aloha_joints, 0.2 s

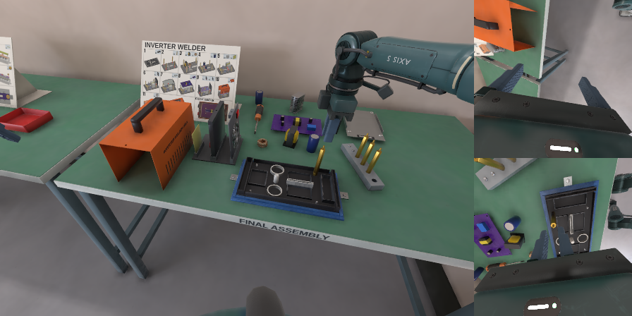R joints 103 18 -113 50 -68 84 122, 616 -180 962, 0 0 -100, -100 6 0, 21. L joints 128 105 -91 133 -84 100 -71, 308 407 1067, 42 -2 -91, -89 17 -42, 110. Torso joints 356. Base. Head 6 41. Camera 113 9 1292, 75 8 -65, 10 -99 0
[2.234, 1.838, -1.595, 2.325, -1.466, 1.747, -1.244, 1.00, 1.801, 0.311, -1.967, 0.867, -1.189, 1.474, 2.122, 0.19, 0.356, 0.000, 0.000, 0.000, 0.102, 0.709]

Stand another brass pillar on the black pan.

[2.234, 1.838, -1.594, 2.326, -1.465, 1.747, -1.243, 1.00, 1.810, 0.339, -1.957, 0.868, -1.197, 1.493, 1.993, 0.20, 0.356, 0.000, 0.000, 0.000, 0.102, 0.709]
